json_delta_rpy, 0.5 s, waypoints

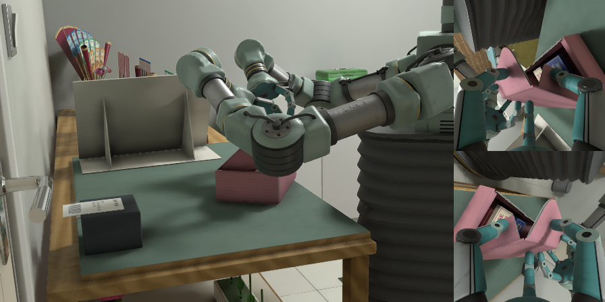R 446 -1 173, -44 58 -69, -8 74 67, 77, tips 0 -47 147, 40 23 146, -39 23 147. L 442 133 173, -41 -60 -69, 5 74 -67, 77, tips 0 47 147, 40 -23 146, -40 -23 146. Base. Camera 90 1405 439, 32 -92 -23, -95 -32 -4

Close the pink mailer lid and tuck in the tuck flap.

{"right": {"position": {"x": 1.1, "y": 8.2, "z": -5.7}, "rotation": {"roll": -9.9, "pitch": -9.8, "yaw": -8.4}, "grip": 0.52, "thumb": {"thumb_x": 0.0, "thumb_y": 4.1, "thumb_z": 0.0}, "index": {"index_x": -0.6, "index_y": -0.6, "index_z": -0.1}, "middle": {"middle_x": -0.5, "middle_y": -0.3, "middle_z": 0.0}}, "left": {"position": {"x": 1.5, "y": -7.4, "z": -6.2}, "rotation": {"roll": 10.5, "pitch": -9.3, "yaw": 9.0}, "grip": 0.53, "thumb": {"thumb_x": 0.0, "thumb_y": -3.0, "thumb_z": 0.0}, "index": {"index_x": -0.7, "index_y": 0.8, "index_z": 0.0}, "middle": {"middle_x": -0.3, "middle_y": -0.2, "middle_z": 0.0}}, "base": {"forward": 0.0, "left": -0.1, "turn_left": 0.0}}
